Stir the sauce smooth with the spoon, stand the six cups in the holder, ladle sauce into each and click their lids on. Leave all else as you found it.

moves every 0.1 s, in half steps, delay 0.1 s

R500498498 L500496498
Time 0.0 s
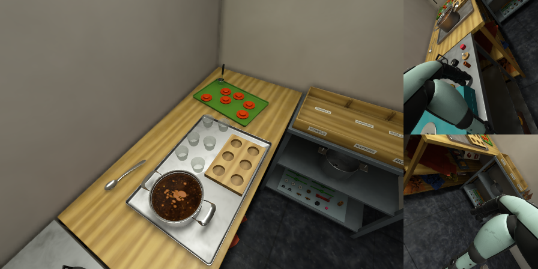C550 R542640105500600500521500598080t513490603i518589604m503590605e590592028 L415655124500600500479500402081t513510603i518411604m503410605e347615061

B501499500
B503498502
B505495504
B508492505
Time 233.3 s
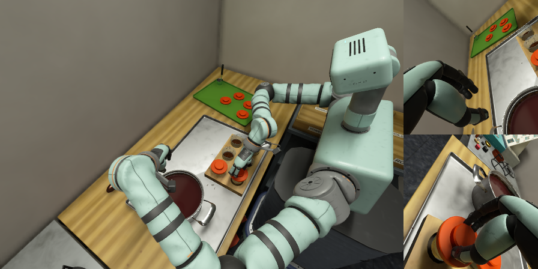C550 R530671347500600500421500438033t513515604i518560605m503561605e567640432 L466630331499598518483517403027t512481605i517442605m504441605e509622258

hold
R502502498
R502506498t501513498
R504514499
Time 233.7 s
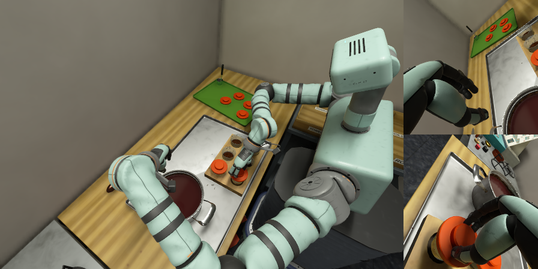C550 R530671346500600500421500438033t513515604i518560605m503561605e567641432 L466630331499598518483517403027t512481605i517442605m504441605e509622258

R504520501
R504518501
R502512500t501511499i499493499
Rt500504500i500497500m500499500
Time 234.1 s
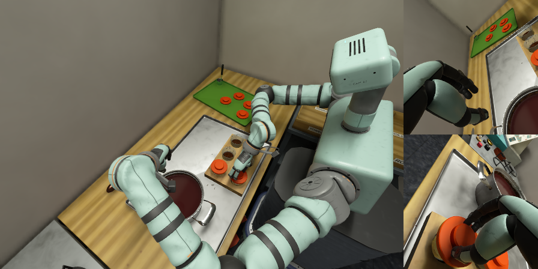C550 R531676346500600500421500438033t512514604i518560605m503561605e568644432 L466630331499598518483517403027t512481605i517442605m504441605e509622258

R502494500t500499500i500501500m500501500
Ri500501500
Rt500499500i500502500m500502500
Rt500498500i500502500m500503500
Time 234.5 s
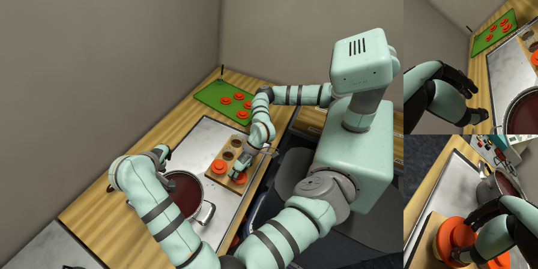C550 R530676346500600500421500438037t512513605i518562606m503562605e568644432 L466630331499598518483517403027t512481605i517442605m504441605e509622258

Rt500495500i500506500m500506500
Rt500491500i500511500m500510500
Rt500494500
Ri499506500
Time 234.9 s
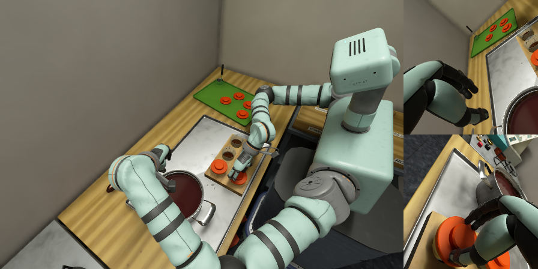C550 R530676346500600500421500438051t512507605i519570606m503570606e568644432 L466630331499598518483517403027t512481605i517442605m504441605e509622258

hold
hold
hold
hold
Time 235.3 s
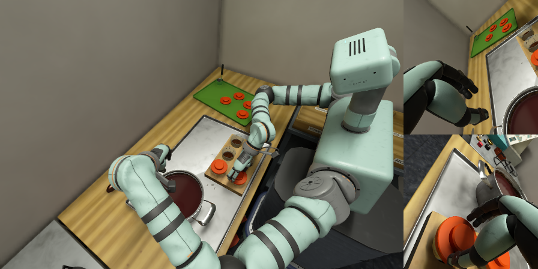C550 R530676346500600500421500438056t512505605i518573606m503573605e568644432 L466630331499598518483517403027t512481605i517442605m504441605e509622258

hold
hold
hold
hold
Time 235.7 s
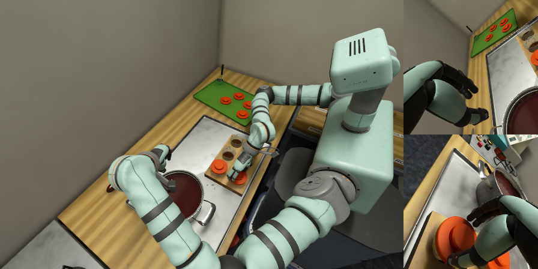C550 R530676346500600500421500438056t512505605i518573606m503573605e568644432 L466630331499598518483517403027t512481605i517442605m504441605e509622258

hold
R504484503e498498500
R503470509500502500500e497488504
R502466535500512500500e504478523
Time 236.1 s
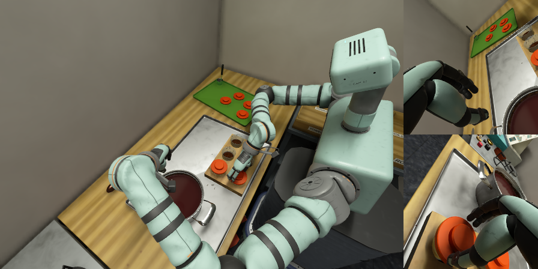C550 R530674347500600500421500439056t512505605i518573606m503573605e567643432 L466630331499598518483517403027t512481605i517442605m504441605e509622258

R501468565500524500500e517476545
R502480587500530500500e530482562
R501490602500534500500e541488568
R500496608502538500500e550492567
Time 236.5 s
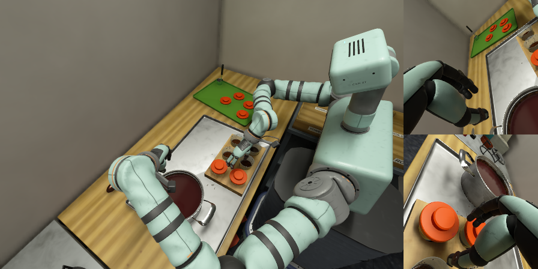C550 R530669362500600499411500454056t512505605i518573606m503573605e574638445 L466630331499598518483517403027t512481605i517442605m504441605e509622258

R500498608502538498500
R501498606502536498500
R501498606500538500500
R498498607500538500500
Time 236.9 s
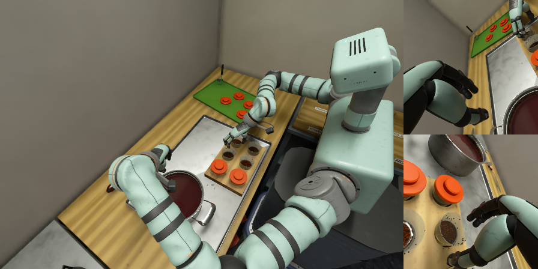C550 R530669386500600500402500481056t512505605i518573606m503573605e586636459 L466630331499598518483517403027t512481605i517442605m504441605e509622258

R500500608502536500500
R500498608502536500500
R501496606502538500500
R501498606502538500500
